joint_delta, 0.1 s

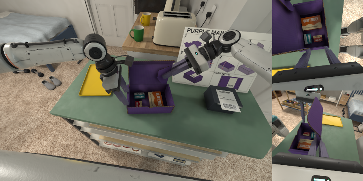R joints 72 35 -71 67 123 -76 -75, 539 -76 139, -13 78 -62, 99 16 -1, 10. L joints 84 43 -89 111 88 -73 -13, 430 96 82, 4 -27 -96, -99 -16 0, 62. Torso joints 401. Base. Head 8 52. Camera 142 10 503, 61 8 -79, 13 -99 0

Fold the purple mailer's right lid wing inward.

R500499500495500500499499 L492494490493489504501501 T499 B500500500
